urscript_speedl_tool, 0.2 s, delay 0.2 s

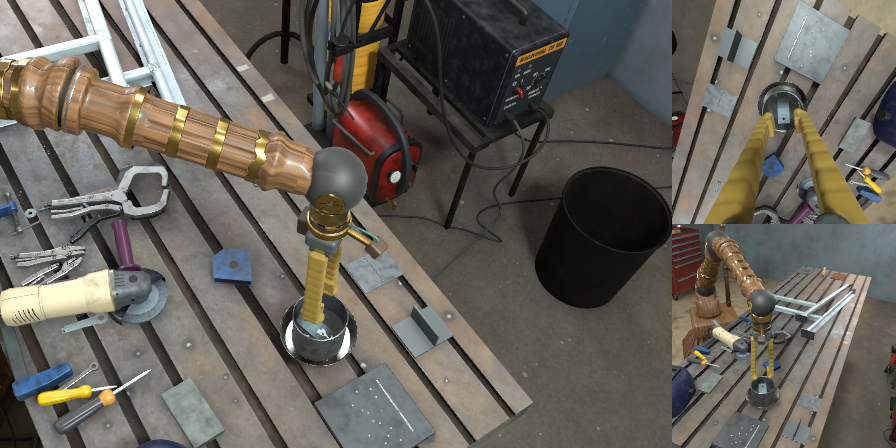R 67 1088 670, 1 100 0, -39 0 -92, 40. Camera 1247, 7 79 61, 100 -9 0

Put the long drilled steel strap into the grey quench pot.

speedl(in_tool([-0.069, 0.024, -0.093, 0.00, 0.68, 0.00]), a=5)
rq_move(111)
